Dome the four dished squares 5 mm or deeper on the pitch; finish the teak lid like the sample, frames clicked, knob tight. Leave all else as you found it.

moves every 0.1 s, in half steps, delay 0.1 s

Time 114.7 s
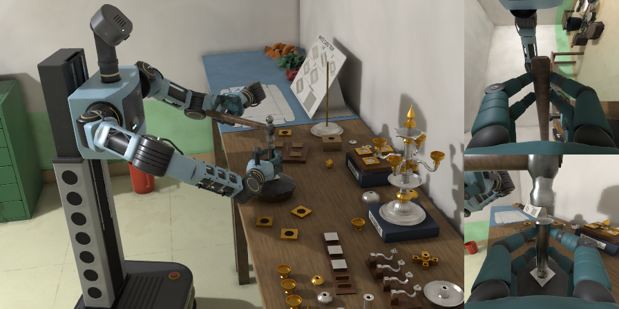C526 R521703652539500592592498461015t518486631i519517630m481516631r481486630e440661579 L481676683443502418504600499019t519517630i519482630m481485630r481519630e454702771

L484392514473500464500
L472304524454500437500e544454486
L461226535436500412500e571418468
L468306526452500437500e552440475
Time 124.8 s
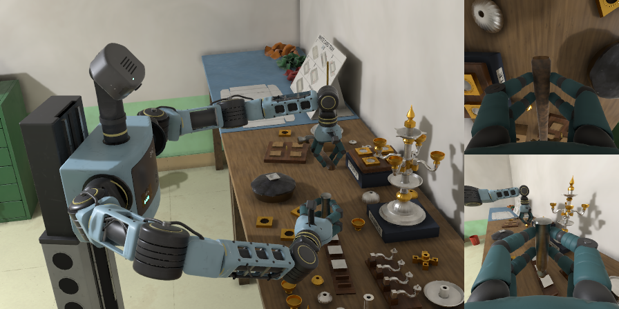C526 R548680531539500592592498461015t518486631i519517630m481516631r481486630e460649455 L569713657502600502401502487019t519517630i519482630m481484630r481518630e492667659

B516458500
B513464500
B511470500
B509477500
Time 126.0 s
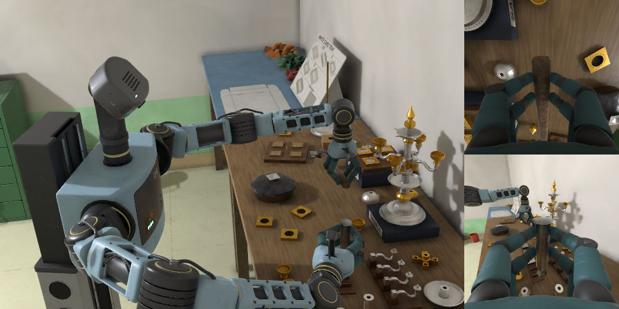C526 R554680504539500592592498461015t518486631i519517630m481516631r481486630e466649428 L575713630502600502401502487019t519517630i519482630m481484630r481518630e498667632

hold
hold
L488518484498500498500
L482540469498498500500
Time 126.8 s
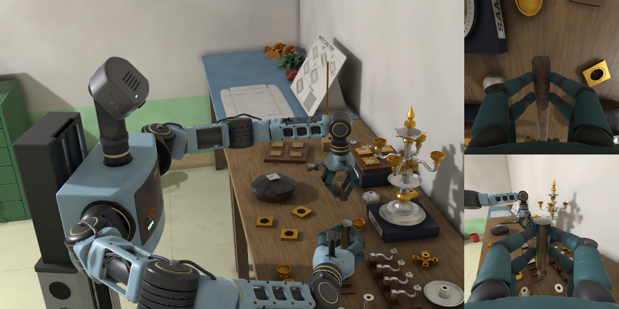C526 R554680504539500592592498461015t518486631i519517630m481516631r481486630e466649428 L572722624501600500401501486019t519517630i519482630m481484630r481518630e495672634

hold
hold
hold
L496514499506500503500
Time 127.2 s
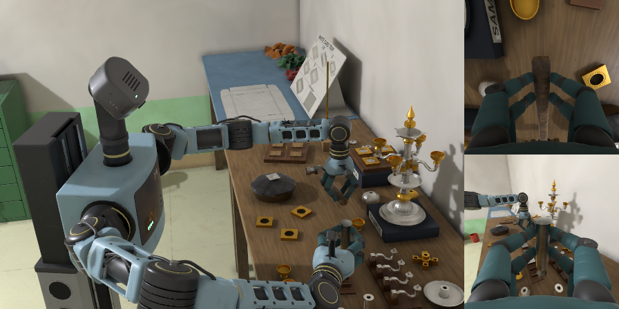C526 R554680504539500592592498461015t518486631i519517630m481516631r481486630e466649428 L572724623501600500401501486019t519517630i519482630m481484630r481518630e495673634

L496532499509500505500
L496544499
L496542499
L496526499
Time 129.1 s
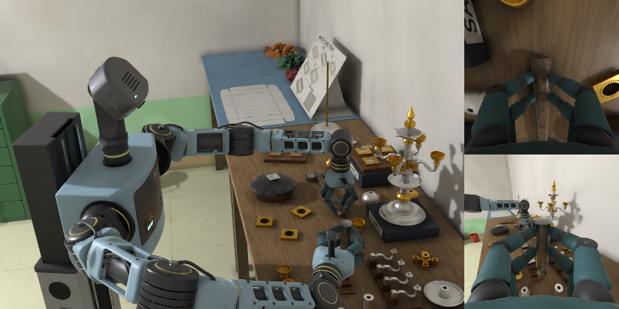C526 R554680504539500592592498461015t518486631i519517630m481516631r481486630e466649428 L572734623499600504401500487019t518517630i519482630m481484630r481518630e496677631

L496496499
hold
hold
L498494500498500498500m500545463r500452460
hold
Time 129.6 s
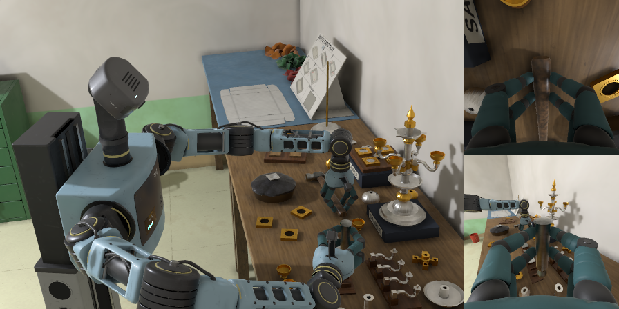C526 R554680504539500592592498461015t518486631i519517630m481516631r481486630e466649428 L572734623500600503401500487019t518517630i519482630m481484630r481518630e496677632

hold
hold
hold
L496502499502500502500t500478490i500537478m500536477r500462476
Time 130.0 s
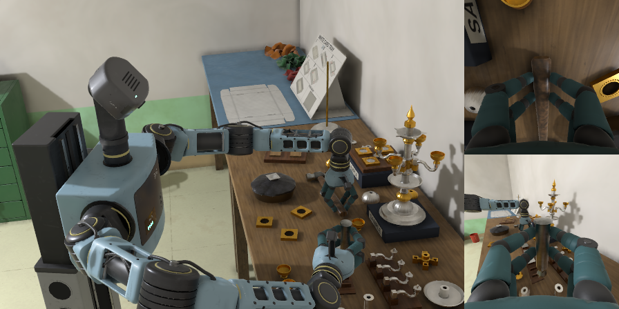C526 R554680504539500592592498461015t518486631i519517630m481516631r481486630e466649428 L572733623500600502401501487019t518517630i519482630m481484630r481518630e495677632

Lt500493498i500512496m500512496r500487496
L496500499t500501500i500499500m500499500r500501500
Lt500503500i500497500m500497500r500503500
Lt500505500i500495500m500494500r500505500
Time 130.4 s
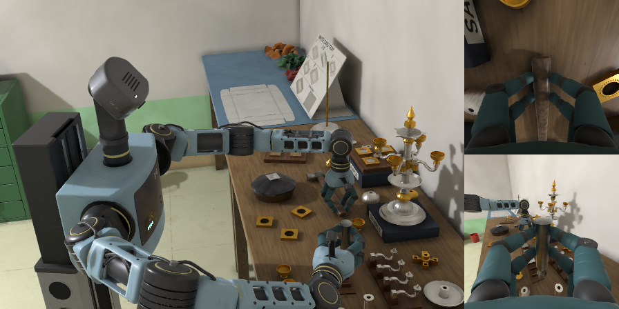C526 R554680504539500592592498461015t518486631i519517630m481516631r481486630e466649428 L572734623499600503401499487022t518519631i519481631m481482631r481519631e496677632

Lt500509500i500491500m500490500r500509500
Li500493500r500507500
Lt500504500m500495500
Lr500501500
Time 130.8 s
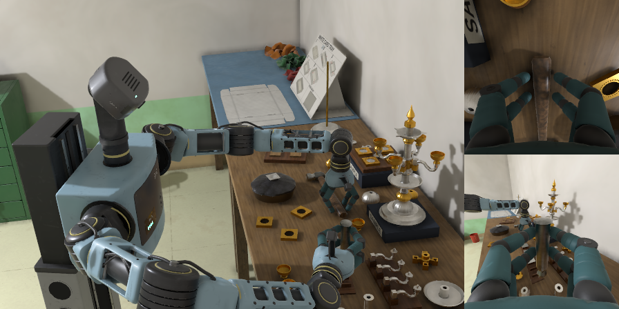C526 R554680504539500592592498461015t518486631i519517630m481516631r481486630e466649428 L572734623499600503401500487037t518527631i519473631m481474631r481527631e496677632

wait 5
L496498497502498500500
L496496497504498503500
hold
L496498497
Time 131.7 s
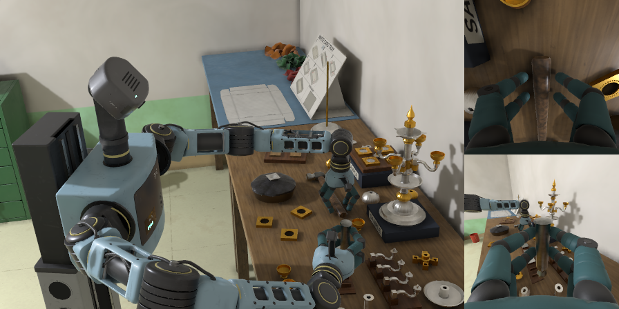C526 R554680504539500592592498461015t518486631i519517630m481516631r481486630e466649428 L572734623499600504401499486040t518528631i519472631m481472631r481528631e496677631

hold
hold
hold
L496476501
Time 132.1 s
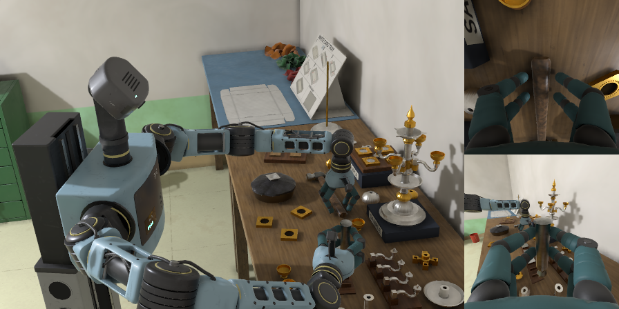C526 R554680504539500592592498461015t518486631i519517630m481516631r481486630e466649428 L572734623498600505401499486040t518528631i519472631m481472631r481528631e496677631

L492452503500496500500
L471426516500484498500
L447416531500468498500
L418424549498452498500
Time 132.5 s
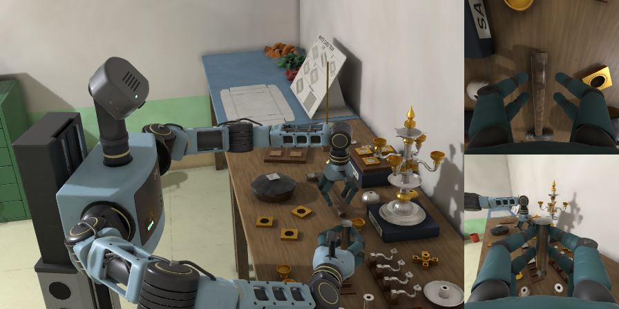C526 R554680504539500592592498461015t518486631i519517630m481516631r481486630e466649428 L570726624498600505402499481040t518528631i519472631m481472631r481528631e495675633

L396442562498440500500
L385456571498434500500
L381462572498432500500
L379464572498430500500
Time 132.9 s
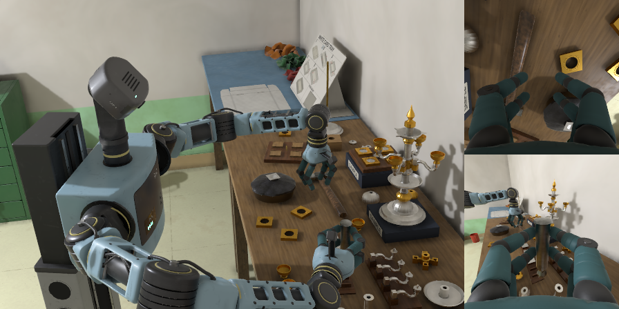C526 R554680504539500592592498461015t518486631i519517630m481516631r481486630e466649428 L553716634499600503413501450040t518528631i519472631m481472631r481528631e482672649

L379464570498430500500
L381466568498432500500
L390466565498436500500
L410472554498446502500
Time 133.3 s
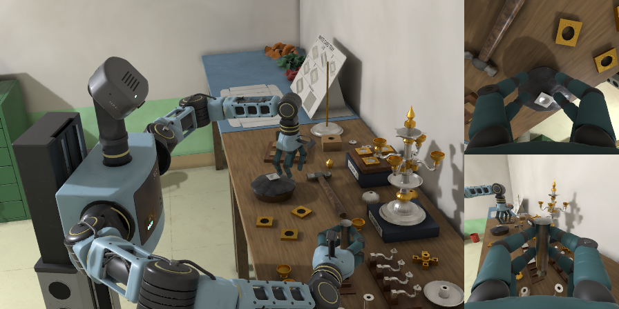C526 R554680504539500592592498461015t518486631i519517630m481516631r481486630e466649428 L534710646500600502440501420040t518528631i519472631m481472631r481528631e462664661

L430478541498458502500
L458488522
L478494511500488500500
hold
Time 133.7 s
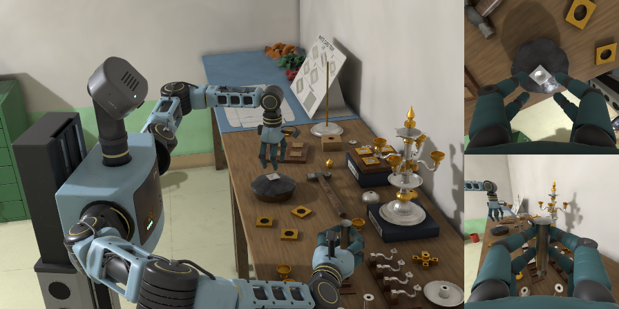C526 R554680504539500592592498461015t518486631i519517630m481516631r481486630e466649428 L523707652499600501459501409040t518528631i519472631m481472631r481528631e448653664

hold
Rt501529483
hold
L498506500t500498500i500504500m500505499r500496500
L500520502498502500500t500490497i500516496m500517495r500484496
L500538502t500496500i500507499m500507499r500493499
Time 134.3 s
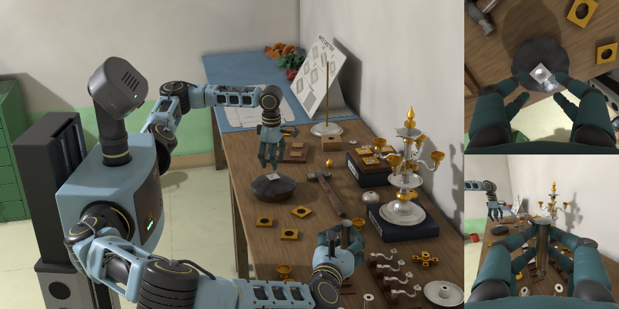C526 R554680504539500592592498461014t519486631i519517630m481516631r481486630e466649428 L523708653499600501460501408039t518528631i519472631m481473631r481527631e447653664

L500552502498502498500t500488497i500518495m500518495r500482495
L498552502498502498500t500504502i500493502m500492502r500507502
L496544499
L496530499m500488503
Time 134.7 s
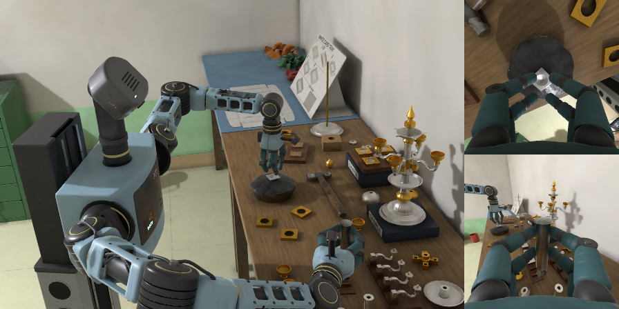C526 R554680504539500592592498461014t519486631i519517630m481516631r481486630e466649428 L523715653499600500459500409016t518518629i519486628m481487628r481514628e448653664

hold
hold
L498500500
hold
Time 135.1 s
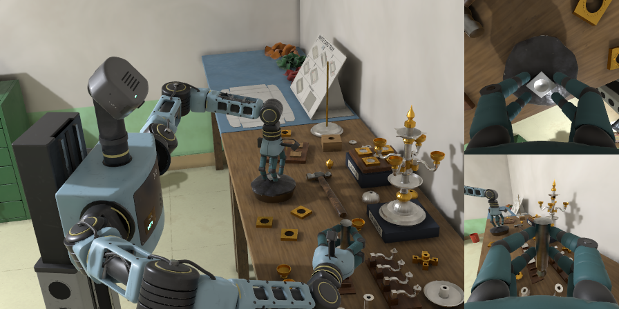C526 R554680504539500592592498461014t519486631i519517630m481516631r481486630e466649428 L523719653500600500458500409034t518525631i519475631m481475631r481525631e448653664

hold
Lt500495500i500505500m500505500r500496500
hold
Lt500495500r500496500
Lt500495500i500505500m500505500r500496500
Lt500495500i500504500m500505500r500496500
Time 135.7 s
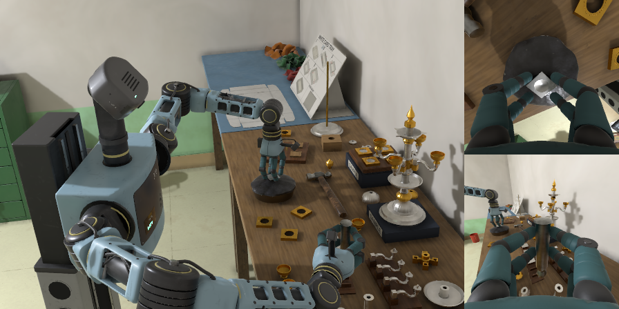C526 R554680504539500592592498461014t519486631i519517630m481516631r481486630e466649428 L523719653500600500458500409026t518521631i519479631m481479631r481522631e448653664

Lt500495500i500504500r500496500
Lt500495500i500504500m500505500r500496500
Lt500495500i500504500m500504500r500496500
Lt500499500i500504500m500502500r500496500
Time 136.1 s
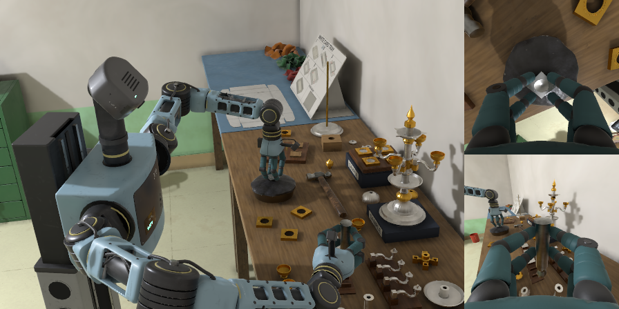C526 R554680504539500592592498461014t519486631i519517630m481516631r481486630e466649428 L523719653500600500458500409017t518516631i519483631m481483631r481518631e448653664

Lt500501500i500504500m500499500r500496500
Li500505500r500496500
Li500505500r500495500
Li500505500r500501500
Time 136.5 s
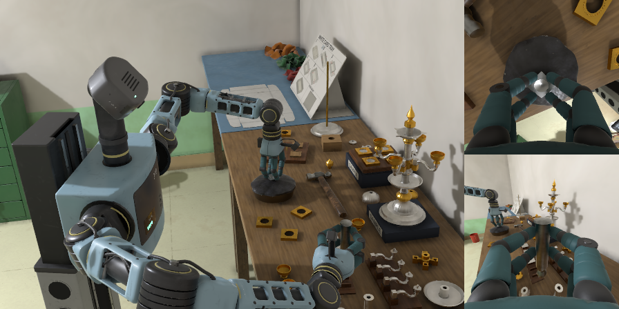C526 R554680504539500592592498461014t519486631i519517630m481516631r481486630e466649428 L523719653500600500458500409012t518515632i519487631m481484631r481514631e448653664

Li500506500r500501500
Li500507499
Li500508499
Lt500496499i500506498m500504499r500495499
Lt500493497i500511495m500509497r500490496
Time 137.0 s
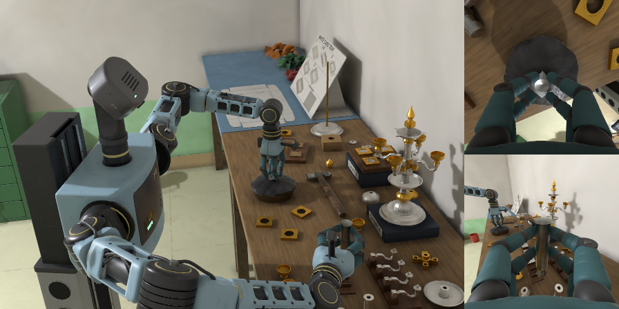C526 R554680504539500592592498461014t519486631i519517630m481516631r481486630e466649428 L523719654500600500459500409010t518515632i519489632m481484631r481515631e448653664

Lm500509497
Lt500495498r500492497
hold
hold
L499472494500502500500e504508501
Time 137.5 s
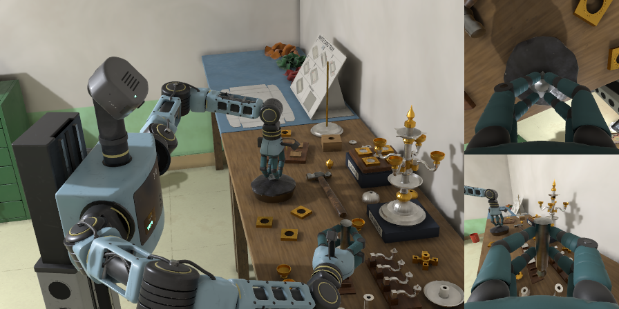C526 R554680504539500592592498461014t519486631i519517630m481516631r481486630e466649428 L523719654500600500459500409004t519511630i519491631m481489630r481511630e448653664

L500446484498506500500e504510501
L513432451494520499500t500498499i500508496m500504498r500494498
L525440413490536499500i500507497m500503499r500495498
L538466378486550498500i500508497m500504499r500494498
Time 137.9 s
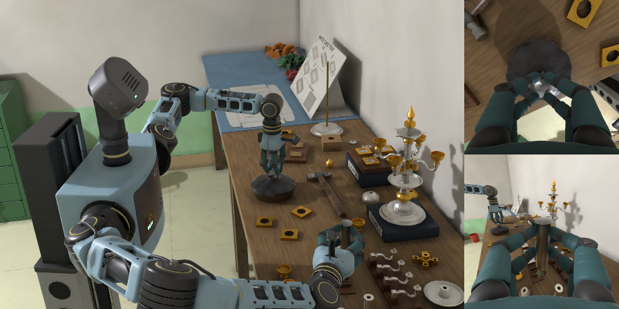C526 R554680504539500592592498461014t519486631i519517630m481516631r481486630e466649428 L524713651500600499455499411003t519511630i519491631m481488630r481511630e448654664

L542488359486558498500t500497499m500505498
L545506351486562498500i500509496r500493497
L543510351486564496500
L544510349489566494500i500508497m500504499r500494498
